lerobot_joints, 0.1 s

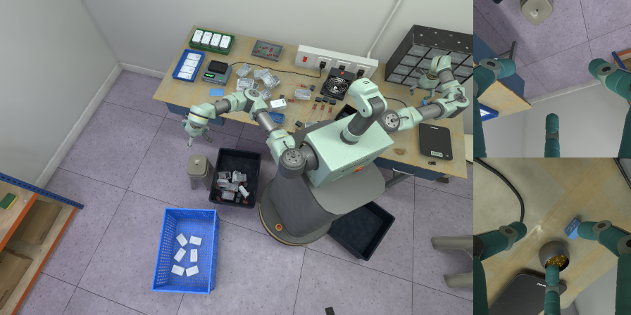R joints 113 102 -116 69 -136 97 -119, 205 -805 109, -6 -23 -97, -50 -84 23, 63, tips 0 -40 147, 34 20 146, -34 20 146. L joints 82 -4 68 113 -24 -132 -89, 425 519 247, 27 21 -94, -80 60 -9, 88, tips 0 52 147, 45 -26 147, -45 -26 147. Torso joints 356. Base. Camera -213 543 1275, 39 -15 -91, -41 -91 -2
{"right_j1.pos": 112.7, "right_j2.pos": 102.4, "right_j3.pos": -116.1, "right_j4.pos": 69.5, "right_j5.pos": -135.8, "right_j6.pos": 97.1, "right_j7.pos": -119.3, "right_grip.pos": 44, "right_thumb_x.pos": 0.0, "right_thumb_y.pos": -39.7, "right_thumb_z.pos": 146.5, "right_index_x.pos": 34.4, "right_index_y.pos": 19.7, "right_index_z.pos": 146.3, "right_middle_x.pos": -33.9, "right_middle_y.pos": 20.1, "right_middle_z.pos": 146.1, "left_j1.pos": 82.4, "left_j2.pos": -4.3, "left_j3.pos": 68.2, "left_j4.pos": 112.7, "left_j5.pos": -23.6, "left_j6.pos": -131.5, "left_j7.pos": -88.9, "left_grip.pos": 62, "left_thumb_x.pos": 0.0, "left_thumb_y.pos": 52.1, "left_thumb_z.pos": 146.5, "left_index_x.pos": 45.0, "left_index_y.pos": -26.0, "left_index_z.pos": 146.8, "left_middle_x.pos": -44.9, "left_middle_y.pos": -25.7, "left_middle_z.pos": 146.9, "t1.pos": 355.9, "forward.pos": 0.0, "left.pos": 0.0, "turn_left.pos": 0.0}

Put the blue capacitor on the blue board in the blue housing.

{"right_j1.pos": 114.8, "right_j2.pos": 97.5, "right_j3.pos": -125.8, "right_j4.pos": 53.4, "right_j5.pos": -124.1, "right_j6.pos": 84.9, "right_j7.pos": -119.6, "right_grip.pos": 45, "right_thumb_x.pos": 0.0, "right_thumb_y.pos": -39.9, "right_thumb_z.pos": 146.1, "right_index_x.pos": 34.6, "right_index_y.pos": 19.9, "right_index_z.pos": 146.3, "right_middle_x.pos": -34.2, "right_middle_y.pos": 20.3, "right_middle_z.pos": 146.2, "left_j1.pos": 82.4, "left_j2.pos": -4.2, "left_j3.pos": 68.2, "left_j4.pos": 112.7, "left_j5.pos": -23.6, "left_j6.pos": -131.5, "left_j7.pos": -89.0, "left_grip.pos": 62, "left_thumb_x.pos": 0.0, "left_thumb_y.pos": 52.4, "left_thumb_z.pos": 147.0, "left_index_x.pos": 45.3, "left_index_y.pos": -25.6, "left_index_z.pos": 146.9, "left_middle_x.pos": -45.2, "left_middle_y.pos": -25.8, "left_middle_z.pos": 146.9, "t1.pos": 356.0, "forward.pos": 0.0, "left.pos": 0.0, "turn_left.pos": 0.0}
